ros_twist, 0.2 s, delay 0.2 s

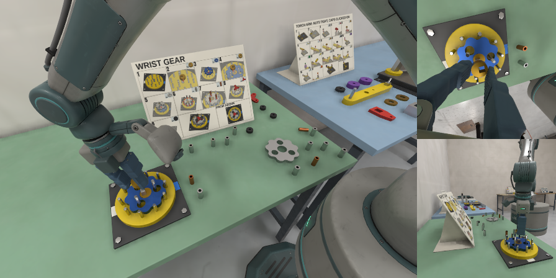R 498 335 101, -14 -14 -98, -70 -69 20, 30. Camera 175 368 499, 57 -45 -69, -65 -76 -4

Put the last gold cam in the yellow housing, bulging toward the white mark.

twist: {linear: {x: 0.000, y: 0.000, z: 0.000}, angular: {x: 0.00, y: 0.00, z: 0.00}}
gripper: {position: 0.024}
